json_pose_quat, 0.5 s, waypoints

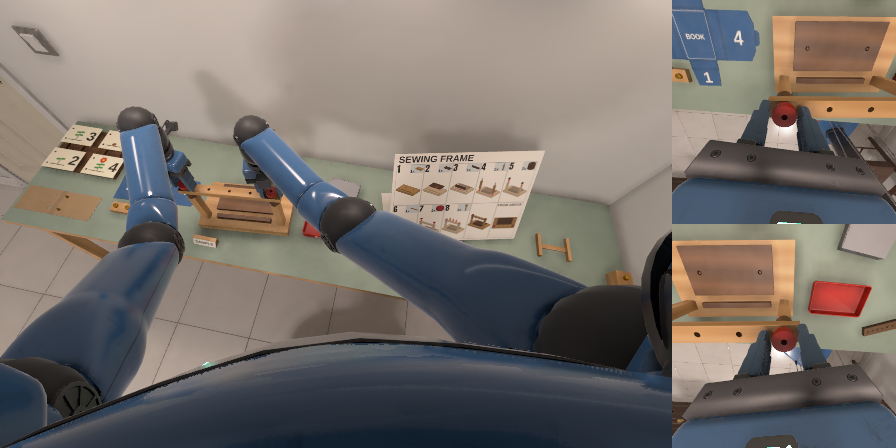R 590 114 217, 0 0 -100, -5 -100 0, 40. L 645 358 218, 0 -1 -100, -39 -92 1, 40. Base. Camera 94 -7 946, 45 -5 -89, -12 -99 0
{"right": {"position": [0.590, 0.114, 0.217], "rotation": [0.001, 1.000, -0.023, 0.000], "gripper": 0.040}, "left": {"position": [0.645, 0.358, 0.218], "rotation": [0.004, 0.980, -0.200, 0.002], "gripper": 0.040}, "base": [0.000, 0.000, 0.000]}

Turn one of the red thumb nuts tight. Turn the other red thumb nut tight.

{"right": {"position": [0.589, 0.114, 0.217], "rotation": [0.001, 1.000, 0.025, 0.000], "gripper": 0.019}, "left": {"rotation": [0.004, 0.988, -0.153, 0.002], "gripper": 0.019}}
